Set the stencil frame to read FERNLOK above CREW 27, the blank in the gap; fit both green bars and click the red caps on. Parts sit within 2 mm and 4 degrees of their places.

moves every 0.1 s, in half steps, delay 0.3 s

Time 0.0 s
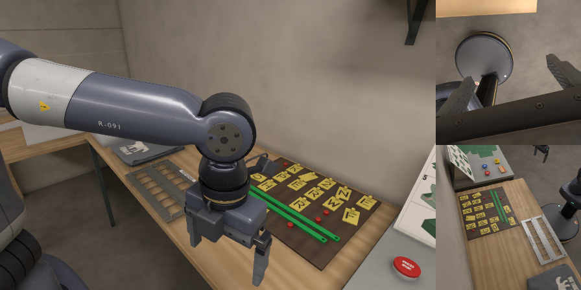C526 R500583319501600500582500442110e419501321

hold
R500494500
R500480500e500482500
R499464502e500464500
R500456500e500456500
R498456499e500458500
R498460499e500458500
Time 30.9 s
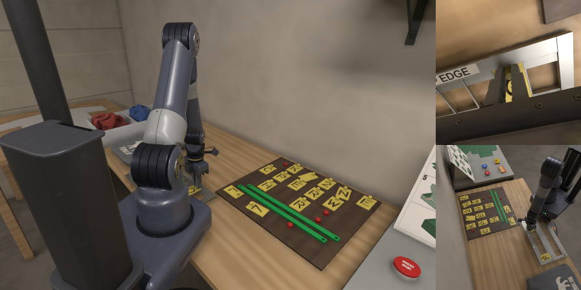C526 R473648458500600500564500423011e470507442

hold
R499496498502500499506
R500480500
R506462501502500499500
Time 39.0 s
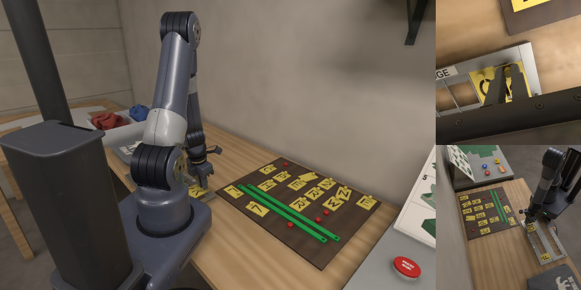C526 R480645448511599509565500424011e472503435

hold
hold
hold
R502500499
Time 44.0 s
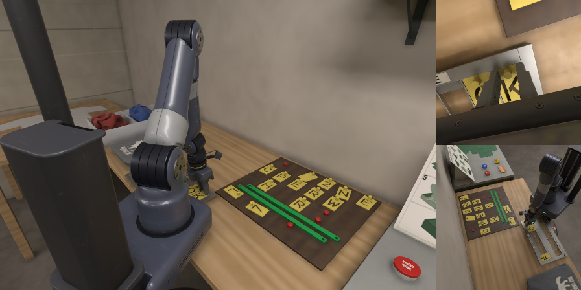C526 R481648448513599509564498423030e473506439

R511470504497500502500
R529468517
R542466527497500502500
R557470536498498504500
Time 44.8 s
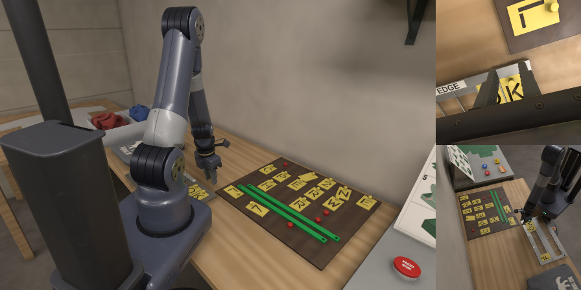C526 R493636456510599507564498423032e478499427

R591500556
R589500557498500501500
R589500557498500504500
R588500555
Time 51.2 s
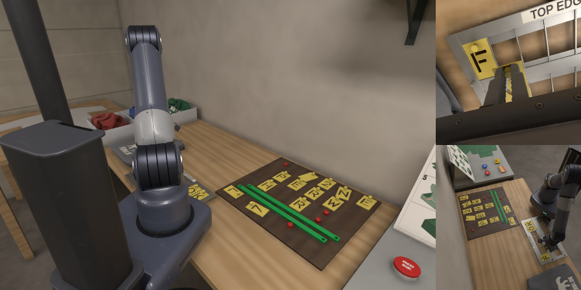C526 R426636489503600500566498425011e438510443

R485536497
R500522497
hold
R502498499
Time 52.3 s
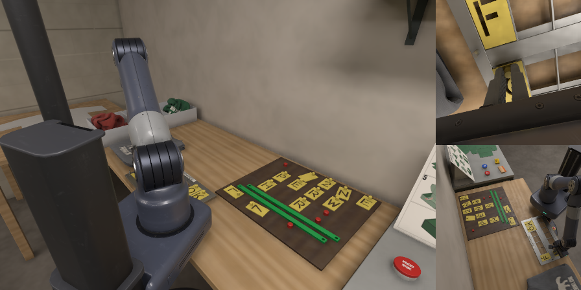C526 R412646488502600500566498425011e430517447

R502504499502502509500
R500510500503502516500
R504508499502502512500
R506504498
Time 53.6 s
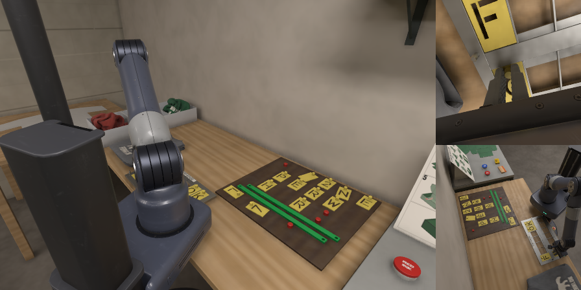C526 R412648489502600500564499424011e430518447

R496502498503500507500
R499506498506500513500
R506504498503500510500
R507502497500500503500
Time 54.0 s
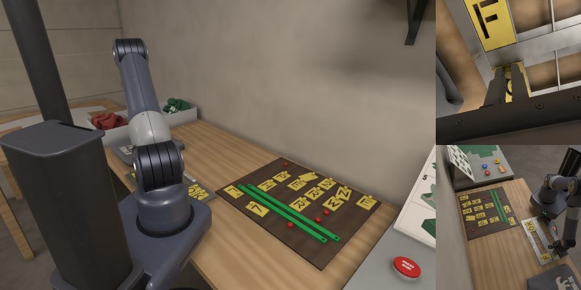C526 R412647489501600500565499424011e431517447

R503504497497500493500
R503506498496500485500
hold
hold
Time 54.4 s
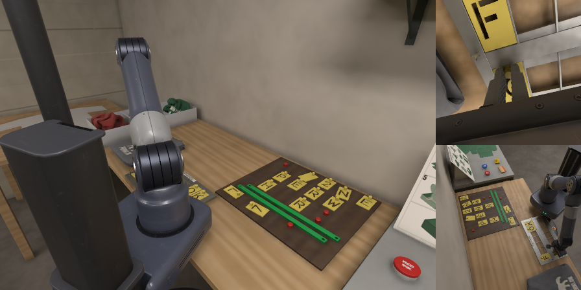C526 R412648489496600502565504424011e431518447

R503502498499500498500
hold
hold
R503496498
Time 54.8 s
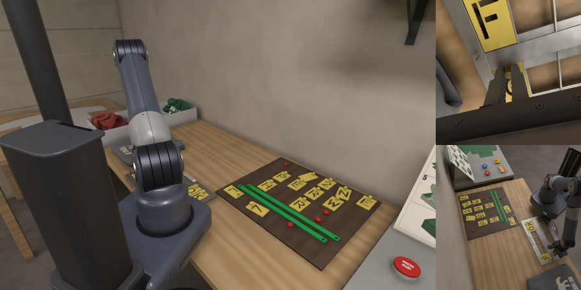C526 R412648489502600500565499424011e430518447

R503490498
R500490497
R498494497500498500500
R494502499503498507500
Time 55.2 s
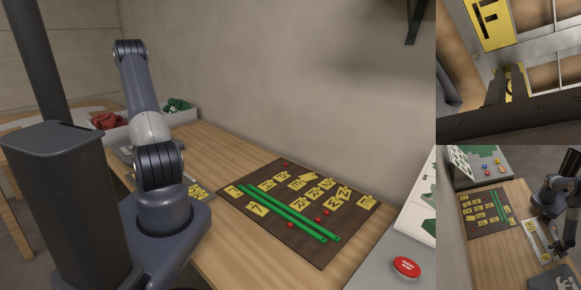C526 R412647489502600500565499424011e430518447

R497506500507500512500
R506504498
R509502498502500499500
R506504498497500493500
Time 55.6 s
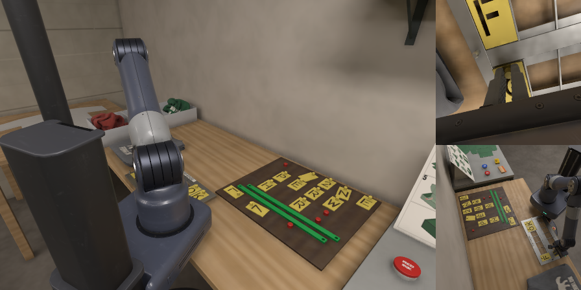C526 R411647489498600503565503424011e431517447

R503504498493498491500
R503504498495500494500
hold
R503502498499500498500
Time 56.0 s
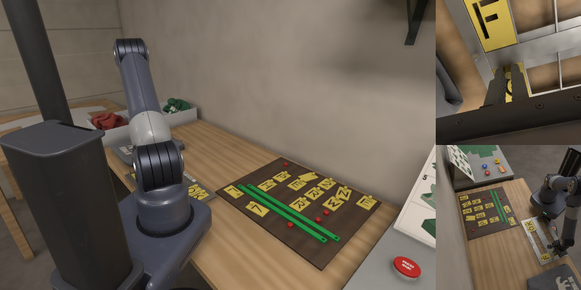C526 R412648489501600501566499425011e430518447

hold
hold
R503494498
R502488496
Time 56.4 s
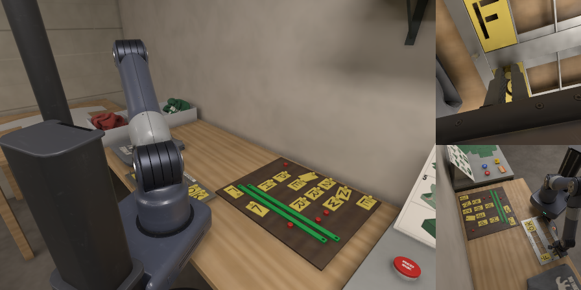C526 R412648489502600500566499425011e430518448

R500490497
R496496498501498502500
R494502499503498507500
R499504498506500511500
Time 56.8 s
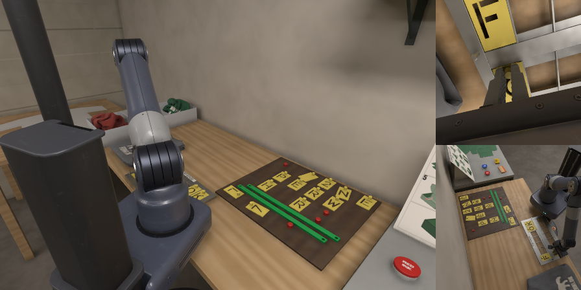C526 R412647488503600500566498425011e430517447

R506504498505500506500
R509502498
R506502498496500495500
R503504498494500489500
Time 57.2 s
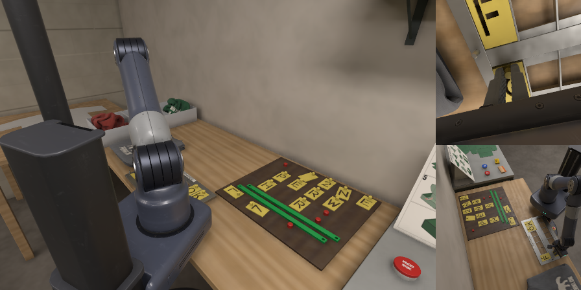C526 R412647488497600503566504425011e431517447

R502504496495500491500
hold
hold
R503502498499500498515
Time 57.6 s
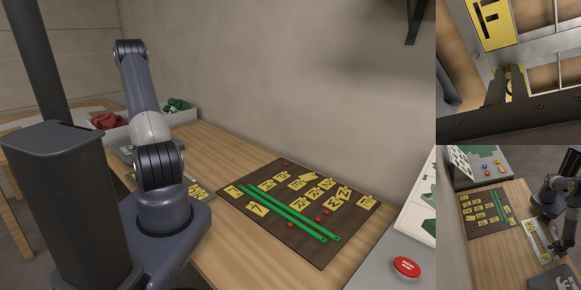C526 R412648489502600501566499425011e430518447

hold
hold
hold
R500496497500500500506
R500478497
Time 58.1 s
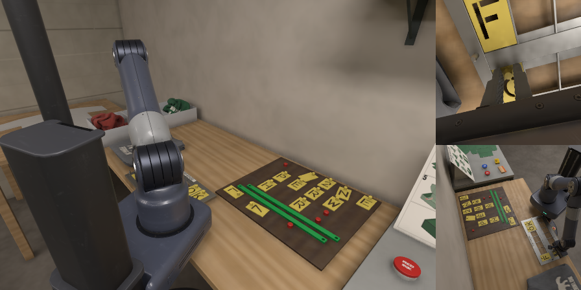C526 R412648489503600500566498425025e430519448

R507460497
R534448488
R565448479
R587460471
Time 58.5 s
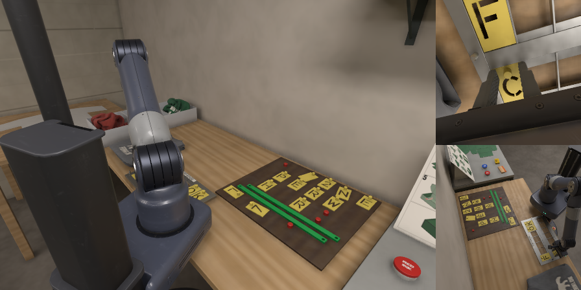C526 R412645488503600500566498425032e431516445

R599478467
R600490468
R600494468
R603496466
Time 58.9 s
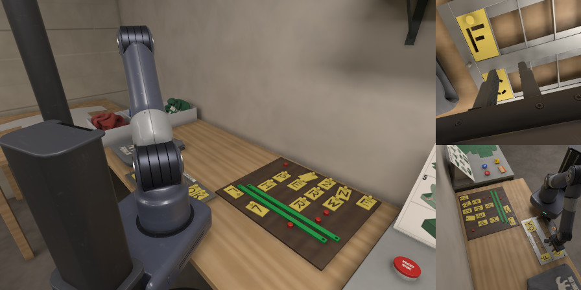C526 R428636484503600500566498425032e442506439

R603498466
R602500467500500500500
R602500467
R602498467
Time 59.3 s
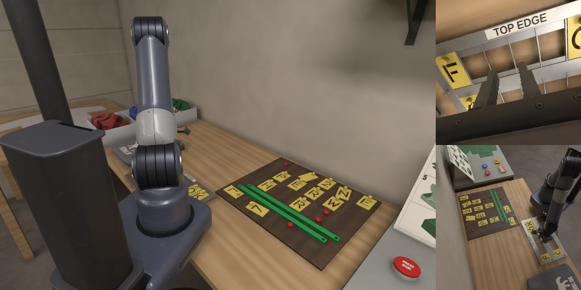C526 R450635477503600500566498425032e455502436

R603498466
R601500466
R600500468499502498500
R600498468
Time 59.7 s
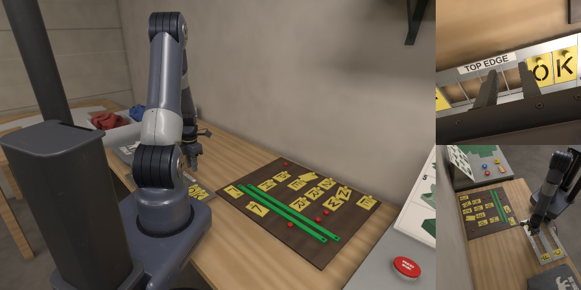C526 R473635470502600500566499425032e468501433

R602498467
R603500466500500500500
R603500469
R603500469
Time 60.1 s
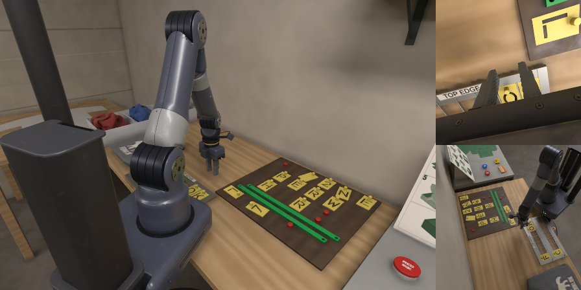C526 R495635463502600500566498425032e481501429

R600500468
R600500468
R602500467
R602500467
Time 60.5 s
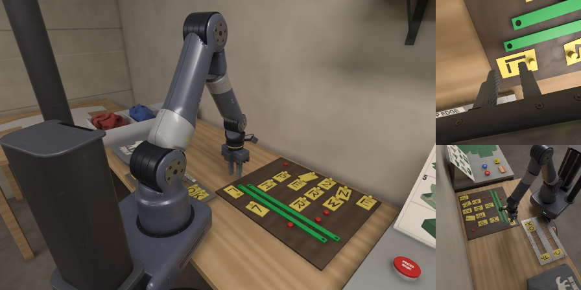C526 R518635456502600500566499425032e493503424

R602500467
R600500468
R600500468
R602502467
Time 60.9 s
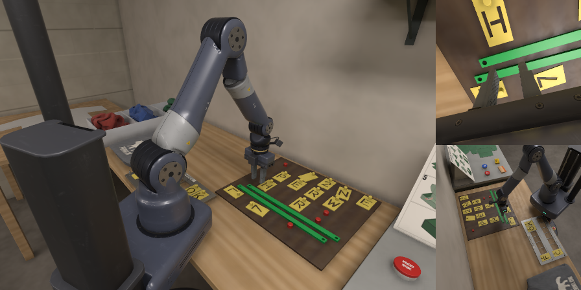C526 R540635449502600500566499425032e505507419

R599508467
R595518468
R583528472
R553534483
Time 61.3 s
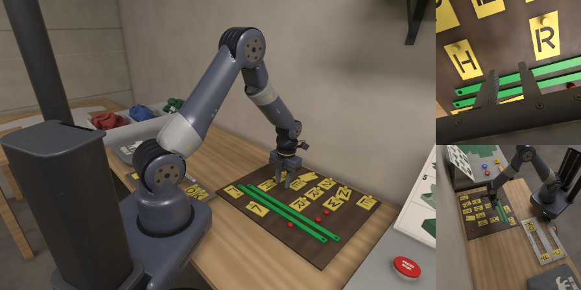C526 R563636442502600500566498425032e517514415

R522534492502502499500
R506522498
hold
R497498500499500498500
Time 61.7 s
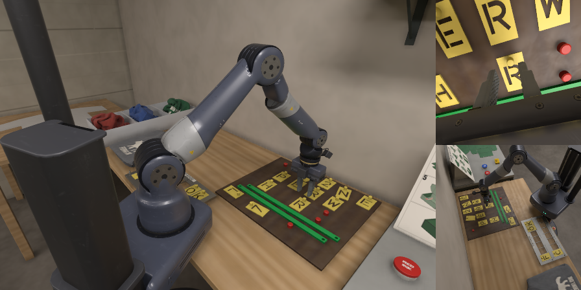C526 R578642437502600500566499425032e526523414

R497498500
hold
hold
hold
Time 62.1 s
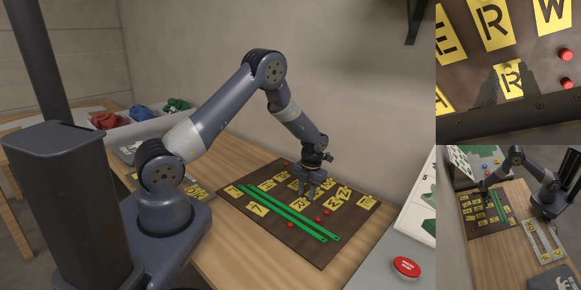C526 R579644437503600500565498424032e526523414

hold
R497498500
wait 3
R499508498
R499518498
R499520498
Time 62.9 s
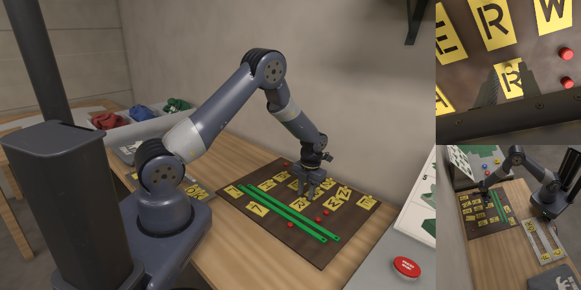C526 R578644437503600500565498424032e526523414

R499516498
hold
hold
R498498501500500500475
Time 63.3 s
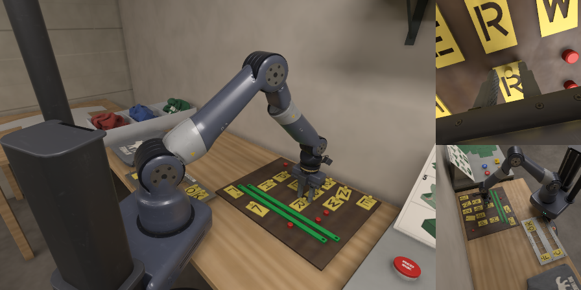C526 R578648437503600500565498424032e527525415

hold
R499500498
R499500498
hold
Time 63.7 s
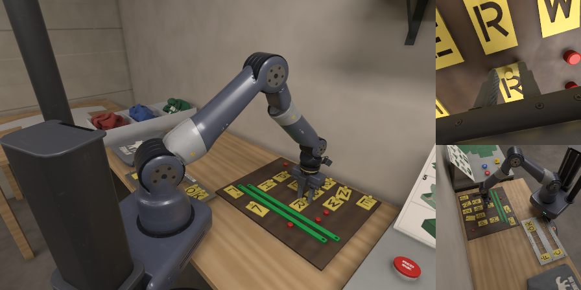C526 R578648437503600500565498424022e527526415

hold
R499496498
R499478498
R493458501
R463448509
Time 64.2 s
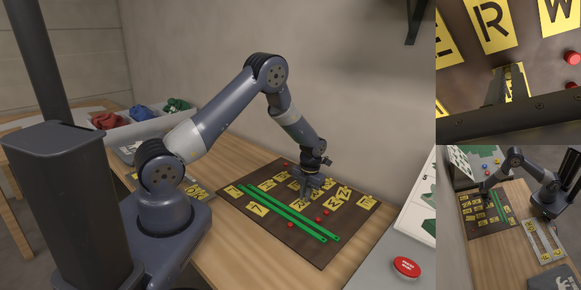C526 R578648437503600500565498424011e527526415

R433446518
R409460524
R398476526
R394490528
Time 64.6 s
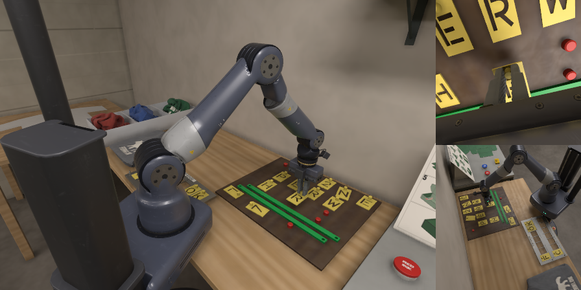C526 R571638439503600500565498424011e520516414

R394494528
R396498527
R396498527
R394500528
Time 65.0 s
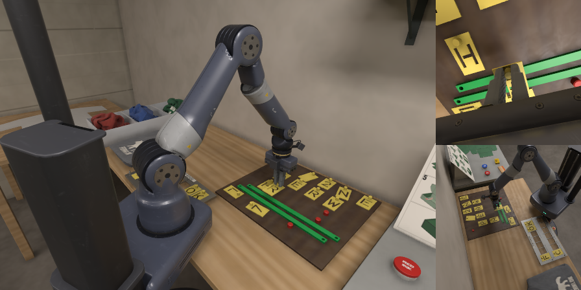C526 R548635445503600500565498424011e507507418

R394498528
R396498527
R396500527
R396500527
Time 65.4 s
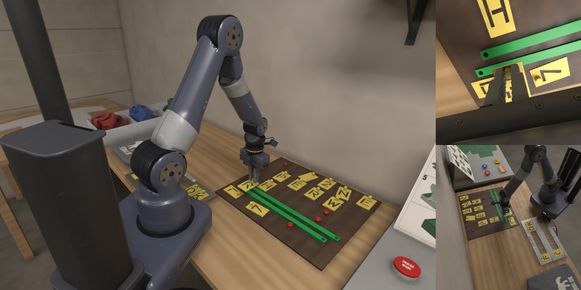C526 R525635451503600500565498424011e495503422

R396498527
R394498528
R396500530
R394500528
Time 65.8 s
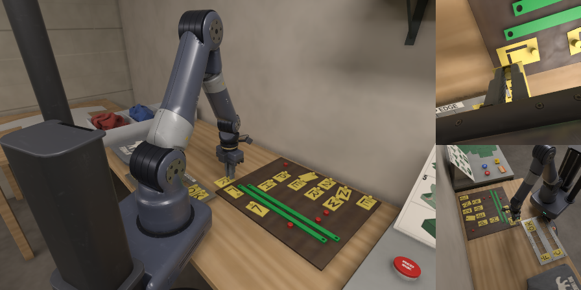C526 R501635457503600499565498424011e483500427

R394500528
R394500528
R396500530
R396498530
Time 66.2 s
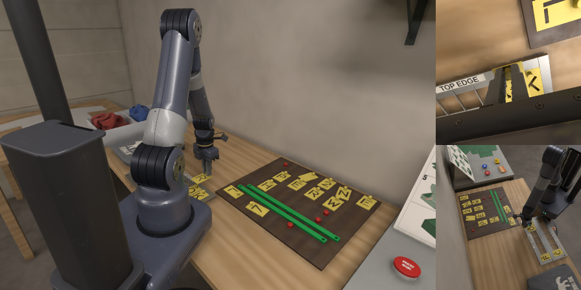C526 R475635464503600500565498424011e469499431

R396500530
R396500530
R394500528
R396504530500498500500
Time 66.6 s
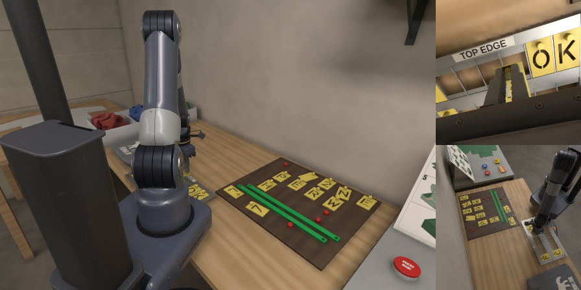C526 R452635470503600500565498424011e456501434

R396512530
R403526526
R418538522
R450542514
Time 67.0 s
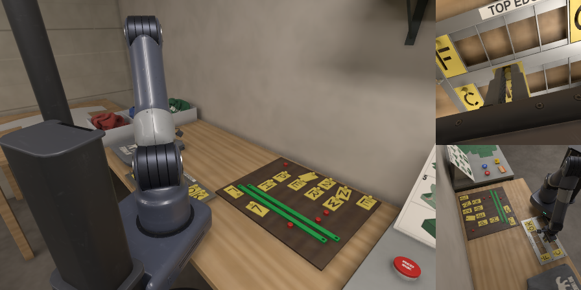C526 R429637476503600500566497425011e442505437

R484538505
R500524500
hold
hold
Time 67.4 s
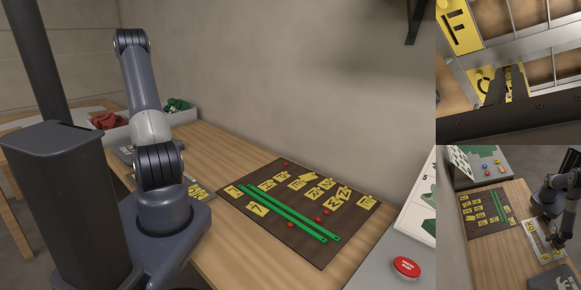C526 R420645479503600500566498425011e434512443

hold
hold
hold
R503498500
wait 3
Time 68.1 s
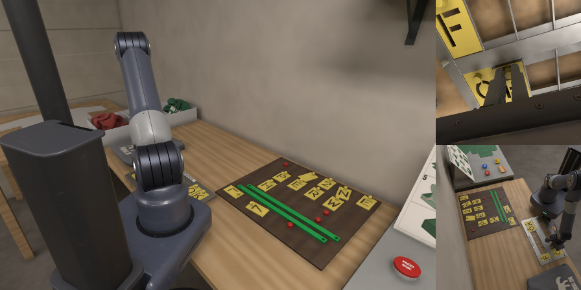C526 R420646479503600500566498425011e434513444

R502504499502502509500
R500508500504504517500
R506506501
R509502498500500503500
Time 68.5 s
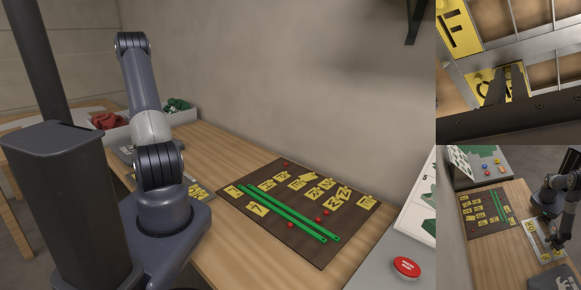C526 R420647479500600500565500424011e434513444

R506502498498500491500
R506504501498500484500
R504502499500500487500
hold
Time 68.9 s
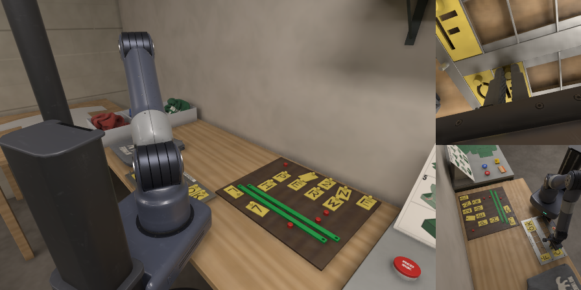C526 R420648479497600500565502424011e435513445

R504500499
hold
R504500499499500498515
hold
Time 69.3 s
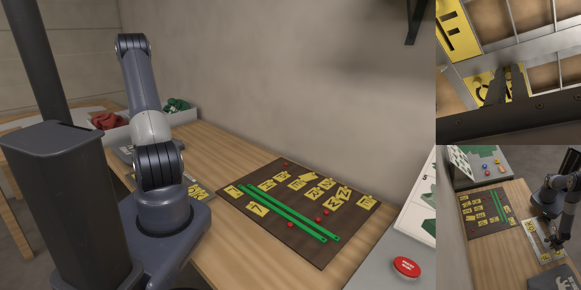C526 R420648479502600500565499424011e434514445

hold
hold
R502496499500500500506
R502478499
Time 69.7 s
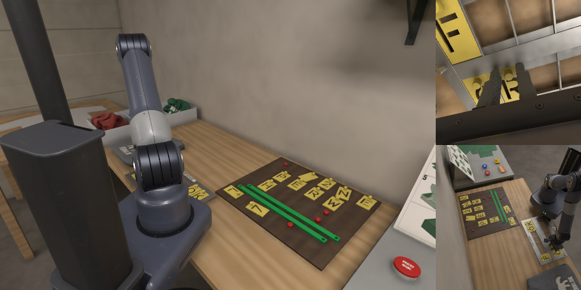C526 R421648479503600500564498424026e434514445

R507460497
R537448496
R570448495
R592462493
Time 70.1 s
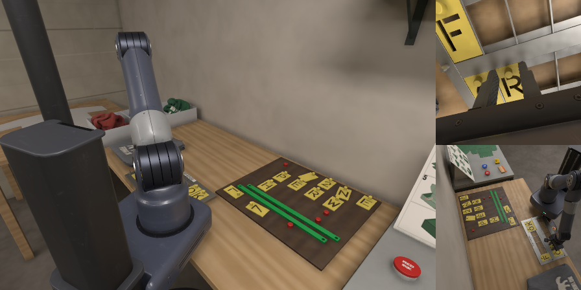C526 R421644479503600500565498424032e435511442

R602478490
R608490491500500500500
R608496491
R608498491
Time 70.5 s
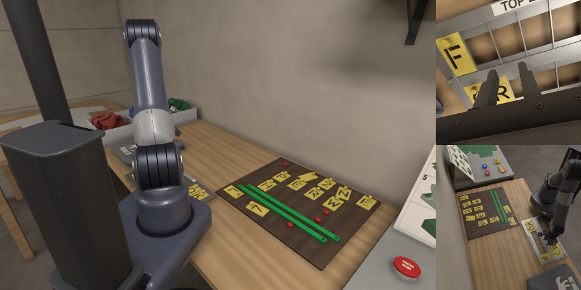C526 R440636478503600500565498424032e447504437

R606500492
R608500491
R608500491
R611500491
